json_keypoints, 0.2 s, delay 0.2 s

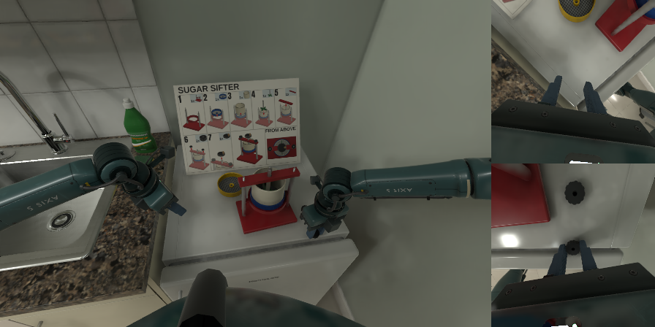R 387 -258 868, 0 1 -100, 22 -98 -1, 25. L 461 121 974, 20 -28 -94, -81 -59 0, 42. Base. Head -8 43. Camera 111 -12 1428, 72 -11 -68, -15 -99 0
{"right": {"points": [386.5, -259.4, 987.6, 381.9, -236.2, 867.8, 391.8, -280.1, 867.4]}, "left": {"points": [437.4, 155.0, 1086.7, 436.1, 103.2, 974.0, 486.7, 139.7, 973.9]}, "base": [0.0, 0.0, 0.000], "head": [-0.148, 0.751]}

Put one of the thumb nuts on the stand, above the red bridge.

{"right": {"points": [386.3, -259.8, 994.6, 382.6, -240.2, 874.8, 391.1, -276.4, 874.4]}, "left": {"points": [437.8, 154.6, 1086.6, 436.4, 102.8, 974.0, 487.0, 139.4, 973.8]}, "base": [-0.1, 0.1, 0.000]}
